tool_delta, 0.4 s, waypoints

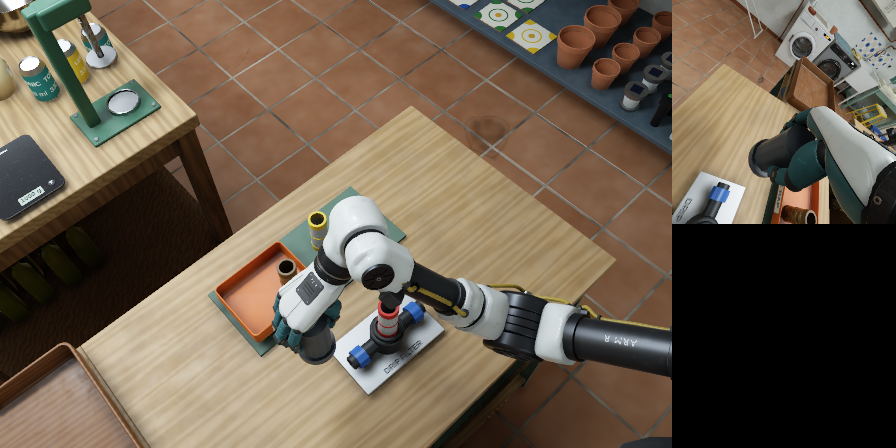R -82 925 383, 0 100 0, -82 1 -58, 46, tips 16 18 124, 21 79 125, 4 79 126, -13 71 122, -27 73 110. Base. Camera 2012, -4 84 53, 100 5 0

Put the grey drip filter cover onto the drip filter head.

R512371487500500444485t502532491i499481496m501486497r500500500l500500500 B500500500
